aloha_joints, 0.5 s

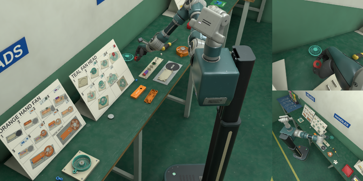R joints 19 107 -69 110 13 -36 161, 366 -579 80, 46 9 -88, 18 -98 -1, 14, tips 14 28 124, 16 68 125, 7 46 62, -10 42 56, -22 41 51. Torso joints 716. Base. Camera 419 1184 1337, -2 -75 -66, -100 3 0
[0.330, 1.869, -1.197, 1.924, 0.233, -0.631, 2.814, 0.14, 0.014, 0.028, 0.124, 0.016, 0.068, 0.125, 0.007, 0.046, 0.062, -0.010, 0.042, 0.056, -0.022, 0.041, 0.051, 0.716, 0.000, 0.000, 0.000]

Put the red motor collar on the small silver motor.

[0.382, 1.809, -1.243, 2.232, 0.038, -0.875, 2.867, 0.00, 0.020, 0.069, 0.104, 0.023, 0.026, 0.103, 0.007, 0.046, 0.062, -0.011, 0.043, 0.056, -0.021, 0.041, 0.051, 0.716, 0.000, 0.000, 0.000]
